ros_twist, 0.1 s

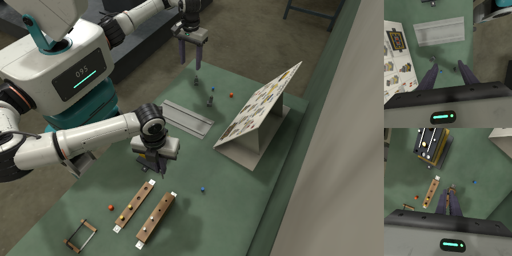R 508 -85 172, 1 0 -100, 95 32 1, 9. L 345 371 228, 0 0 -100, -100 -1 0, 65. Base. Camera 781 -351 882, -31 52 -80, 86 52 1

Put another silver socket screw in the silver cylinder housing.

right_twist: {linear: {x: -0.137, y: 0.157, z: 0.077}, angular: {x: -0.03, y: 0.03, z: 0.21}}
right_gripper: {position: 0.000}
left_twist: {linear: {x: 0.000, y: 0.000, z: 0.000}, angular: {x: 0.00, y: 0.00, z: 0.00}}
left_gripper: {position: 0.065}
cmd_vel: {linear: {x: 0.000, y: 0.000}, angular: {z: 0.00}}
